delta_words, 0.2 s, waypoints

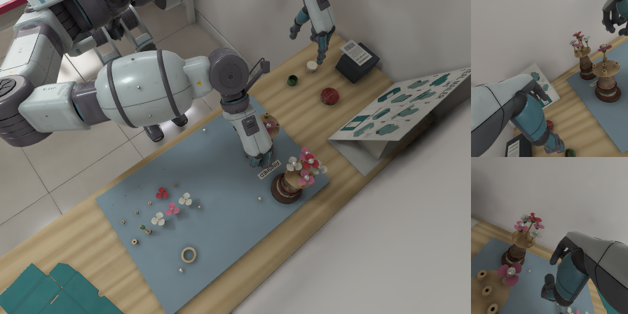R 69 685 267, -1 100 -1, 46 0 -89, 13, tips 24 35 133, 26 82 135, 9 54 93. L 247 656 608, 0 100 0, -62 0 79, 68, tips 22 2 154, 21 -118 155, 9 -54 92. Base. Camera 949, 4 94 35, 100 -4 0

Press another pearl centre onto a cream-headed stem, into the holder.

R left 25 down 28 near 40 ccw 4 open 1t500500500i500500500m500500500 L away 1 close 1t500500500i500500500m500500500 B500500500
